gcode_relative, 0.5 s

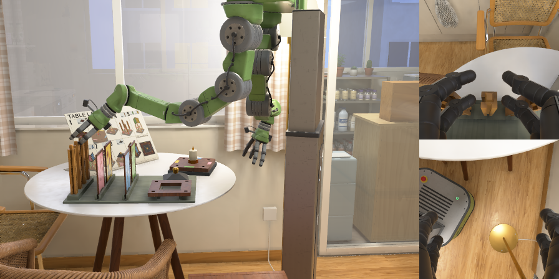R 158 -363 767, 30 18 -94, 52 -86 0, 126, tips 18 -74 147, 18 74 147, -18 74 147, -18 -74 147. L 726 191 941, 70 24 -67, 32 -95 0, 33, tips 18 24 146, 18 -25 147, -18 -26 147, -18 25 147. Base. Camera -265 1619 1295, 30 -93 -21, -95 -30 0

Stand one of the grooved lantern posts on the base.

T2 G91 G1 X0.6 Y-0.6 Z-4.0 A0.0 B0.0 C0.0 S31.2
T2 M100 (thumb) 0.0 0.9 0.0
T2 M100 (index) 0.0 -0.4 0.0
T2 M100 (middle) 0.0 0.1 0.0
